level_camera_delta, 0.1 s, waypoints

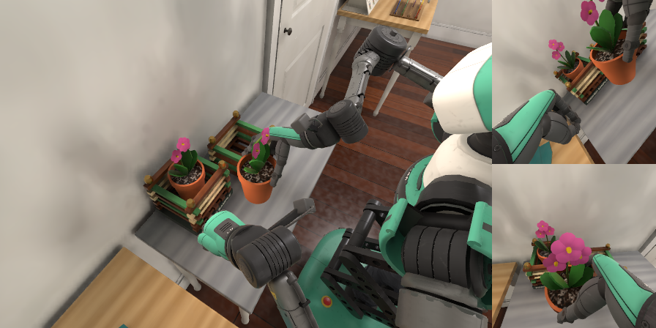R 35 477 363, -43 85 -31, -54 4 84, 90, tips 14 -6 124, 24 102 126, 6 98 125, -10 42 56, -22 42 51. L -31 511 189, 0 100 0, 68 0 -73, 0, tips 12 -39 123, 19 -49 125, 6 -44 68, -10 -41 61, -21 -40 55. Base. Camera 1514, 0 79 61, 100 0 0

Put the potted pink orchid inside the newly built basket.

R494476540500496500486t502528501i499489503m500489500r500499500l500500500 L500500500500499500501t501497499i500498500m500500501r500500500l500500500 B500500500
